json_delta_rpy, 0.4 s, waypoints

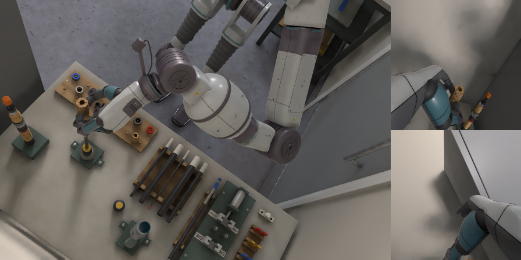R 585 -191 1483, 54 72 -43, 84 -48 25, 119, tips 21 -14 152, 30 130 154, 6 130 155. L 719 27 1119, 34 -67 -66, -90 -43 -3, 11, tips 24 -35 133, 26 -77 135, 9 -56 79. Camera 930 294 1957, -41 -4 -91, -62 74 25

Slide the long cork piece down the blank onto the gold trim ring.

{"right": {"position": {"x": -0.1, "y": 0.1, "z": 0.2}, "thumb": {"thumb_x": -0.1, "thumb_y": 0.0, "thumb_z": 0.0}}, "left": {"position": {"x": 3.1, "y": 2.8, "z": -142.3}, "rotation": {"roll": -0.4, "pitch": 0.0, "yaw": 0.1}, "grip": 0.00, "thumb": {"thumb_x": 0.6, "thumb_y": -9.8, "thumb_z": -3.7}, "index": {"index_x": 1.8, "index_y": 8.8, "index_z": -3.3}, "middle": {"middle_x": 0.0, "middle_y": 0.4, "middle_z": 0.2}}}
